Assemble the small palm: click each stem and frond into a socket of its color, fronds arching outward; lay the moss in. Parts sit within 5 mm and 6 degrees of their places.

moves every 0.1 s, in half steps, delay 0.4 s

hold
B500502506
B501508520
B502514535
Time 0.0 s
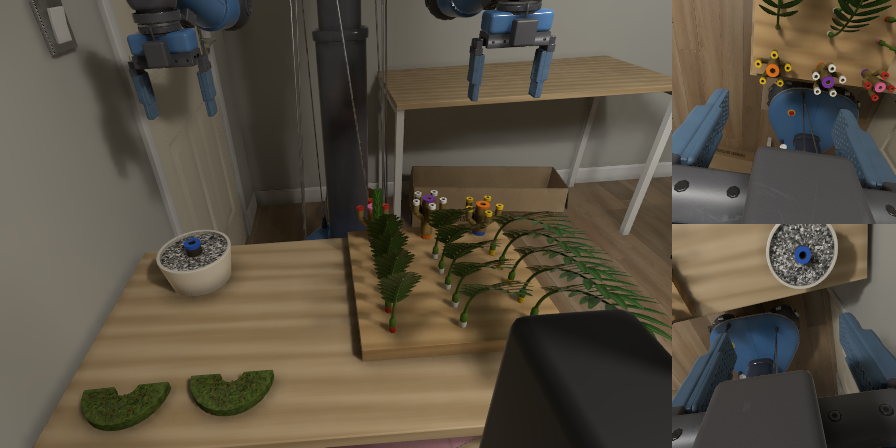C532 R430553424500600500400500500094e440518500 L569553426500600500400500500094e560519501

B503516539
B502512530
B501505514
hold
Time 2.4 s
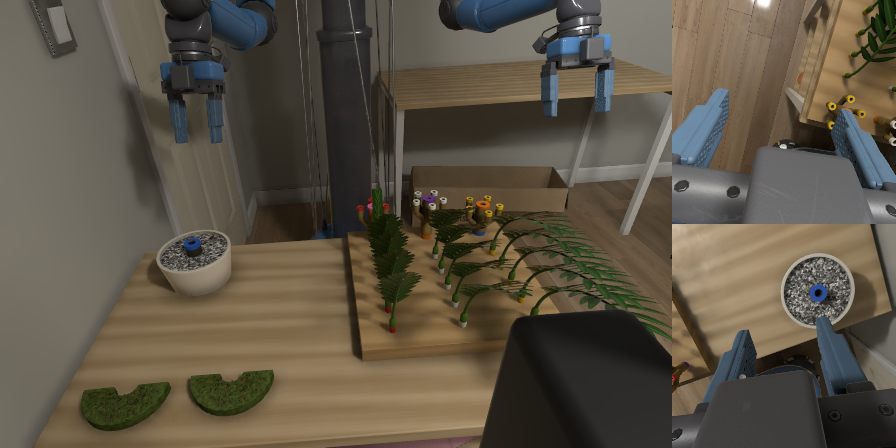C532 R433566423495594466401501517056e451529517 L611568438505592462401500487094e574529530

R481510506 L498500501498500501500
R494504502
hold
hold
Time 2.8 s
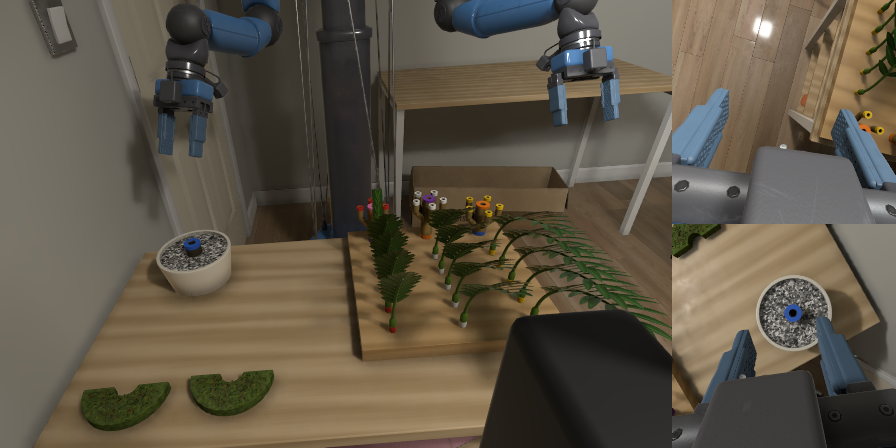C532 R422573426484586452405501532056e452532530 L617572440507587452401501486094e573531537

hold
hold
R502498499 L502498499
R502498499
hold
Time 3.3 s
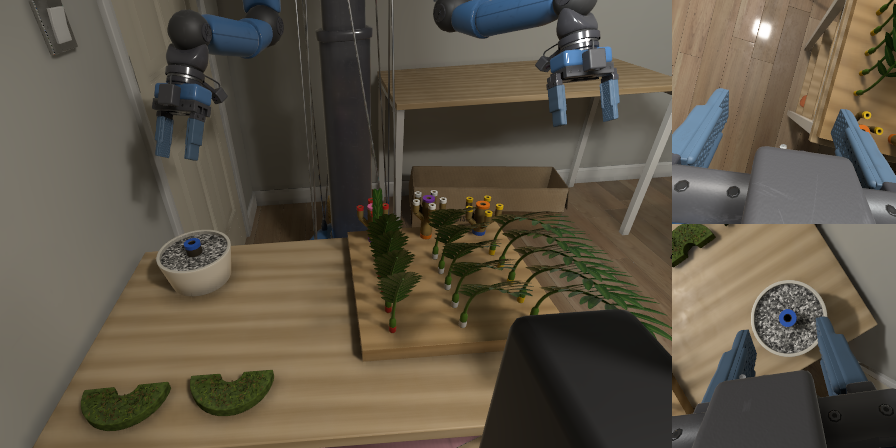C532 R421574427483585450406501534056e452532533 L617572440507587451401500486094e572531538

hold
R501502502 L501504502
R501512502e501514502 L501512502e500514500
R500528500e500530500 L500526500e499528498
R500540500e500540500 L500538500e499538498
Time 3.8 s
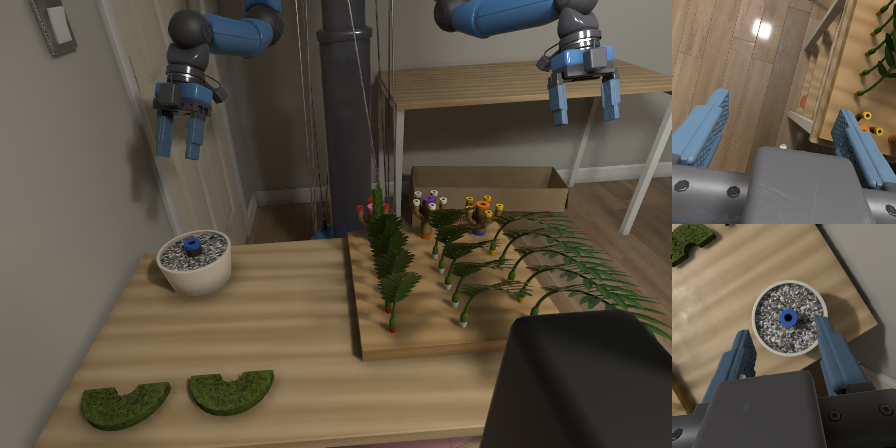C532 R421574427483585450406501534056e452532533 L617572440507587451401500486094e573531537

R499548498e501540502 L500548500e500540500
R500548500e501540502 L500548500e500540500
R500540500e501540502 L500542500e500540500
R500538500e500540500 L500538500e500540500
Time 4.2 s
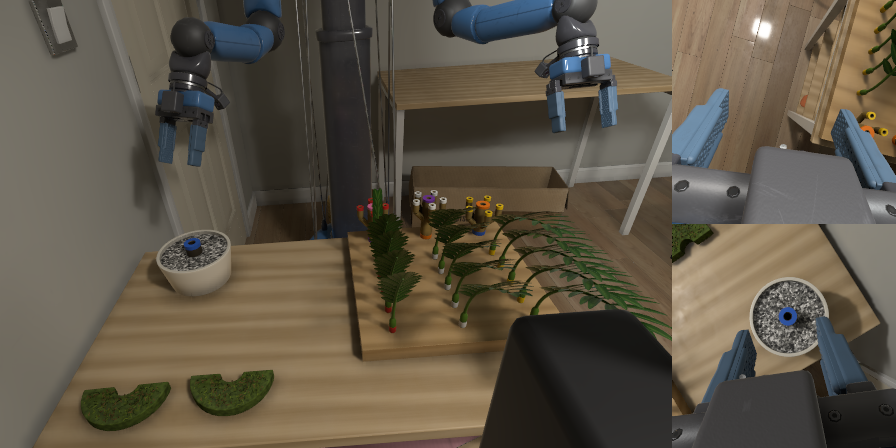C532 R421578427483585450406501534056e452535533 L617577440507587451401500486094e573534537

R500540500e500540500 L500540500e500540500
R500540500e501540502 L500540500e500540500
R500538500e501540502 L500538500e500540500
R500538500e501540502 L500538500e500540500
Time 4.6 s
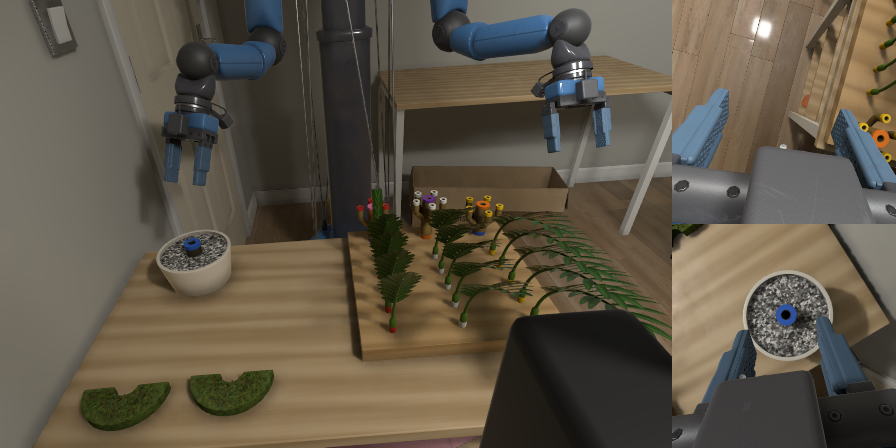C532 R421588427483585450406501534056e452544533 L617587440507587451401500486094e573543537

R501538502e501540502 L500538500e500540500
R501536502e500540500 L501536502e500540500
R500532500e500540500 L501532502e500540500
R499522498e499536498 L498524501e501536498
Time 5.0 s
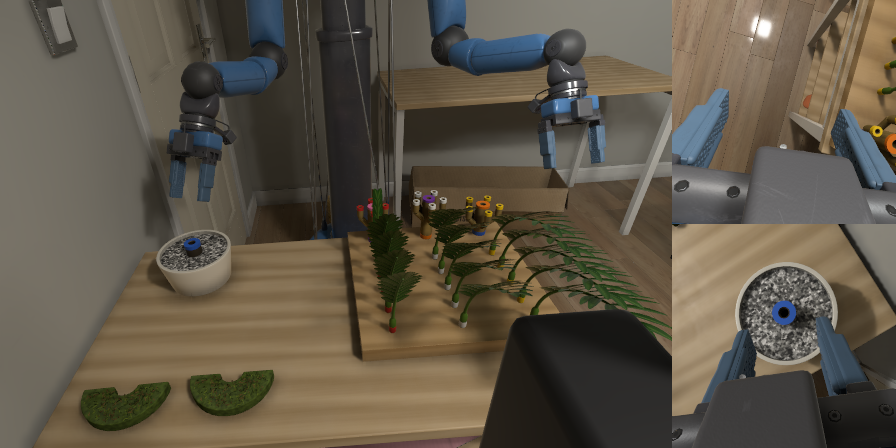C532 R421597427483585450406501534056e452553533 L617596440507587451401500486094e573551537

R500510500
R500502500 L500500500
hold
hold
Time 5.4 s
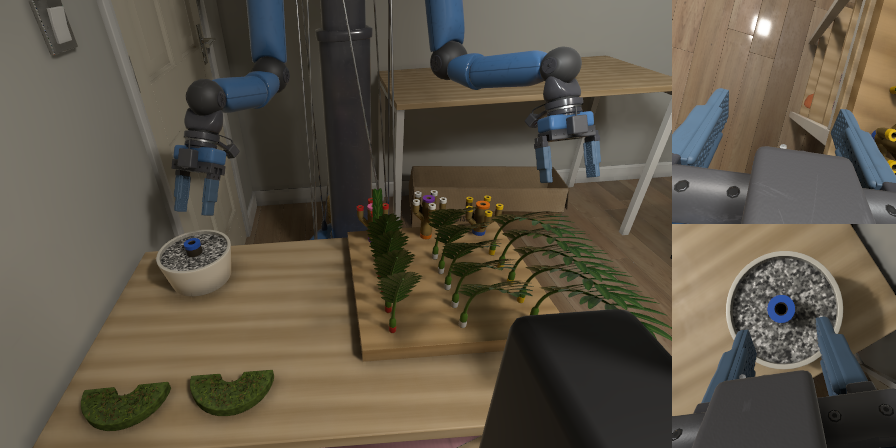C532 R421605427483585450406501534056e452562533 L617604440507587451401500486094e573560537

hold
R497520490
R494538479
R494542475
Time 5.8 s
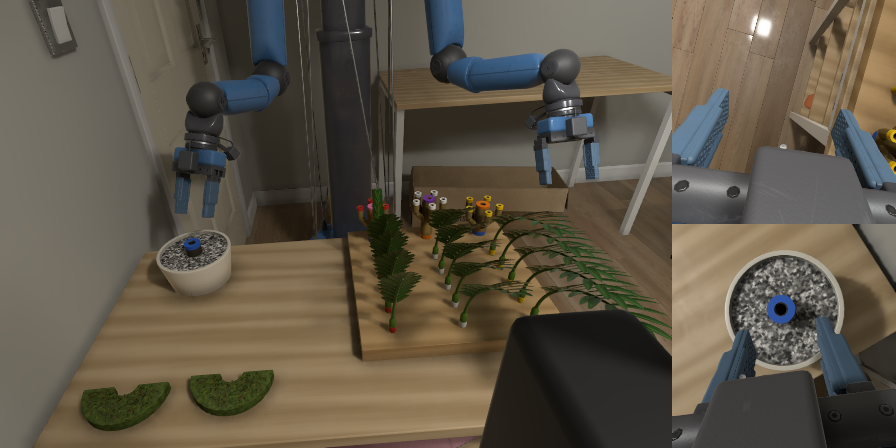C532 R421606427483585450406501534056e452564533 L617604440507587451401500486094e573563537

R495540476501500502500
R494536479
R495530483
R495524485498502501500
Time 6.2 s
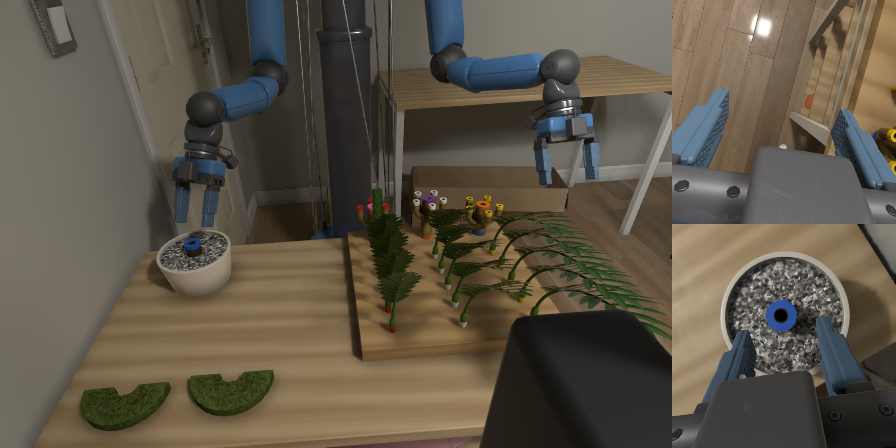C532 R420611424483585450406501534056e452564531 L617604440507587451401500486094e573563537

R497520490
R498510494
hold
hold
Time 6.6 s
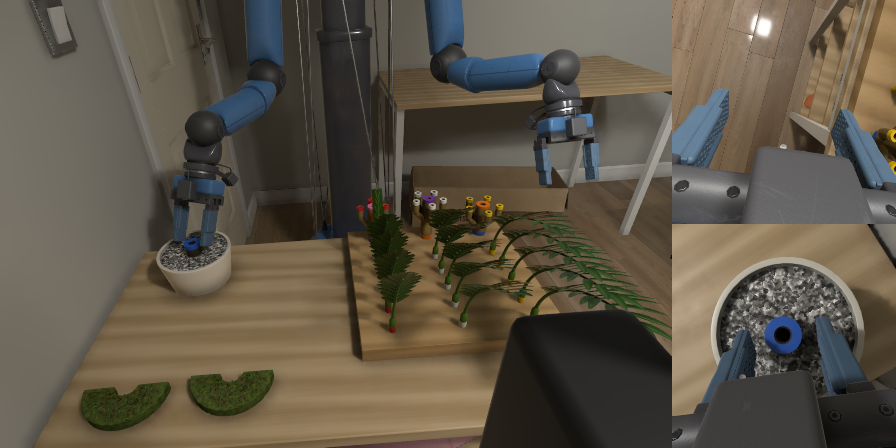C532 R419619419482585450406500534056e450563526 L617604440507587451401500486094e573563537

R499500502500500500460
R499500502500500500460
R500500500500500500460
R500500500500500500460
R500500500500500500461
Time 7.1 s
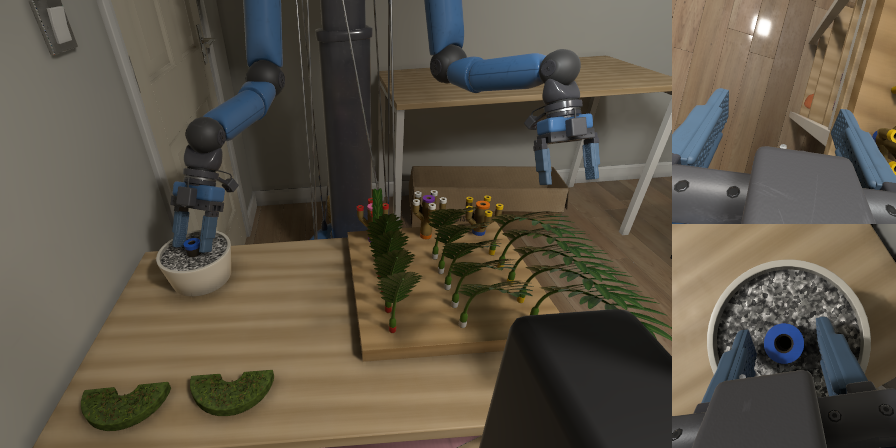C532 R419621418482585450406500534056e450563524 L617604440507587451401500486094e573563537

hold
hold
hold
hold
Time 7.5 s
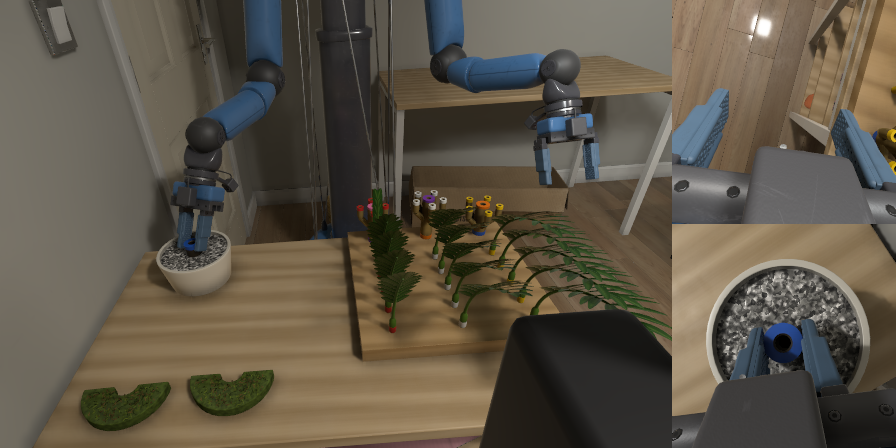C532 R419621418482585450406500534029e450563524 L617604440507587451401500486094e573563537

hold
R500482500
R500466500
R501450498500498500500
R506440492494494502500
R518438490494488502500
R530454489496480501500
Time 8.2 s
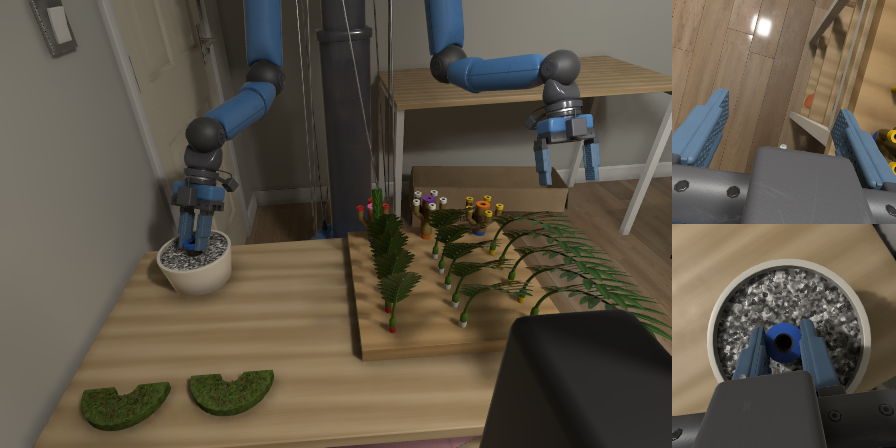C532 R419621419482585451406500534029e450563525 L617604440507587451401500486094e573563537

R538472480496470501500
R543484476496466501500
R545484476496464501500
R548482479496464501500
